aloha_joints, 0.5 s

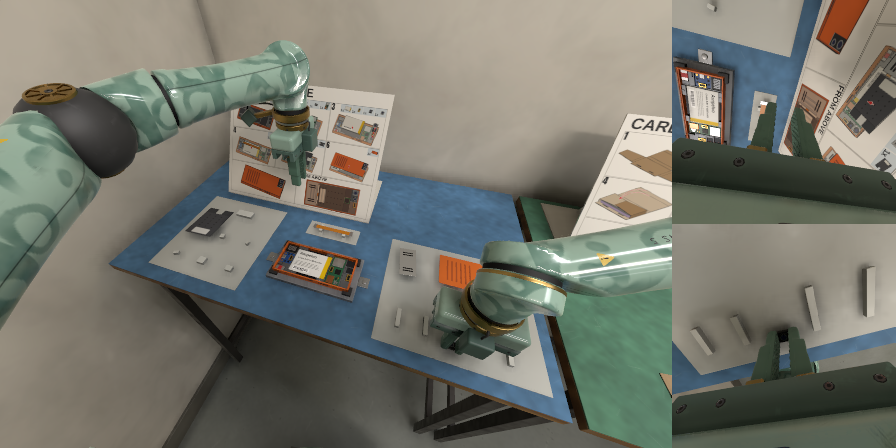R joints 117 40 -125 136 -120 76 -92, 343 -167 16, 0 0 -100, -25 -97 0, 12. L joints 108 19 -97 58 134 -109 -26, 629 157 126, -1 1 -100, 98 -18 -1, 19. Torso joints 271. Base. Head 8 46. Camera 174 11 455, 69 9 -72, 13 -99 0
[1.878, 0.324, -1.698, 1.008, 2.335, -1.911, -0.458, 0.18, 2.043, 0.702, -2.187, 2.381, -2.101, 1.322, -1.613, 0.11, 0.271, 0.000, 0.000, 0.000, 0.132, 0.801]

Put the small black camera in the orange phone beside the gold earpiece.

[1.877, 0.324, -1.698, 1.007, 2.335, -1.911, -0.459, 0.18, 2.076, 0.546, -2.053, 2.227, -1.922, 1.374, -1.687, 0.09, 0.271, 0.000, 0.000, 0.000, 0.132, 0.801]
